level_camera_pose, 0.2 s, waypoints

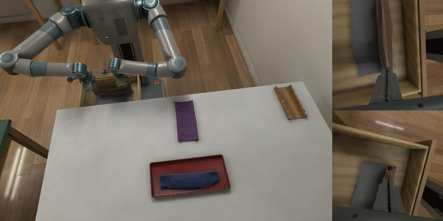R -532 1091 826, -4 97 22, -14 -23 96, 3. L -334 1091 847, -4 97 22, -14 -22 96, 3. Base. Camera 1934, -5 86 51, 100 6 0
R367773457496597522486477596003 L416773462496597522486478596003 B500500500

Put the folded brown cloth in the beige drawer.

R367777452497598521486479597000 L417777458497598521486479597003
